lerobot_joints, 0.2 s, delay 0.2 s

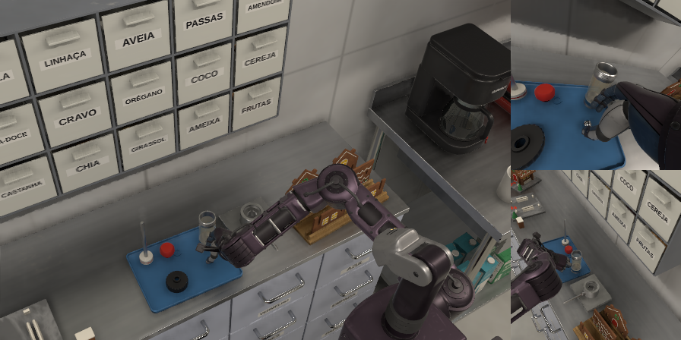R joints 102 -1 -121 91 59 -73 149, 544 95 55, 22 29 -93, 79 -61 0, 34, tips 13 16 105, 20 63 105, 5 63 105, -8 34 56, -18 33 50. Torso joints 705. Base. Camera -207 556 1322, 54 -42 -73, -56 -83 6
{"j1.pos": 101.6, "j2.pos": -1.3, "j3.pos": -120.6, "j4.pos": 91.0, "j5.pos": 58.8, "j6.pos": -72.6, "j7.pos": 149.1, "grip.pos": 42, "thumb_x.pos": 12.8, "thumb_y.pos": 16.4, "thumb_z.pos": 104.6, "index_x.pos": 19.8, "index_y.pos": 62.9, "index_z.pos": 105.3, "middle_x.pos": 5.2, "middle_y.pos": 62.9, "middle_z.pos": 105.3, "ring_x.pos": -8.5, "ring_y.pos": 33.9, "ring_z.pos": 55.7, "little_x.pos": -17.5, "little_y.pos": 32.8, "little_z.pos": 50.4, "t1.pos": 704.8, "forward.pos": 0.0, "left.pos": 0.0, "turn_left.pos": 0.0}

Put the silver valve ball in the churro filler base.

{"j1.pos": 97.8, "j2.pos": -1.4, "j3.pos": -120.5, "j4.pos": 89.4, "j5.pos": 55.5, "j6.pos": -72.9, "j7.pos": 149.3, "grip.pos": 42, "thumb_x.pos": 12.8, "thumb_y.pos": 16.3, "thumb_z.pos": 104.6, "index_x.pos": 19.7, "index_y.pos": 62.5, "index_z.pos": 105.4, "middle_x.pos": 5.1, "middle_y.pos": 62.1, "middle_z.pos": 105.4, "ring_x.pos": -8.5, "ring_y.pos": 34.0, "ring_z.pos": 55.8, "little_x.pos": -18.1, "little_y.pos": 32.7, "little_z.pos": 50.4, "t1.pos": 705.3, "forward.pos": 0.0, "left.pos": 0.0, "turn_left.pos": 0.0}
